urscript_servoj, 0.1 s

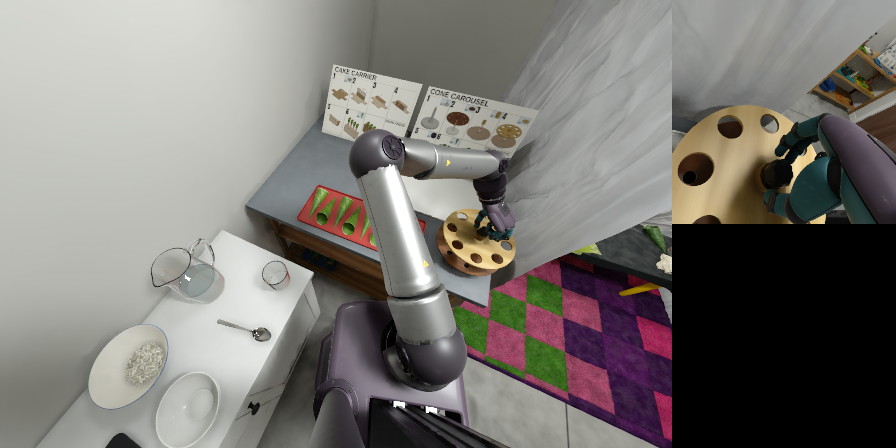R joints -26 60 -72 99 23 58 80, 432 -255 149, 1 1 -100, -59 -81 -1, 37, tips 15 20 124, 24 73 125, 6 73 126, -9 40 66, -21 39 60. Torso joints 708. Base. Head 8 58. Camera 11 164 759, 52 7 -85, 14 -99 0
servoj([-0.4612, 1.0529, -1.2602, 1.7286, 0.4078, 1.0160, 1.4036])
rq_move(156)
set_thumb([0.015, 0.020, 0.124])
set_index([0.024, 0.073, 0.125])
set_middle([0.006, 0.073, 0.126])
set_ring([-0.009, 0.040, 0.066])
set_little([-0.021, 0.039, 0.060])
set_torso([0.708])
set_base([0.000, 0.000, 0.0000])
set_head([0.1410, 1.0123])

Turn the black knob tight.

servoj([-0.4991, 0.8006, -1.1569, 1.9830, 0.3025, 0.4704, 0.8982])
rq_move(154)
set_middle([0.006, 0.072, 0.126])
set_little([-0.021, 0.039, 0.059])
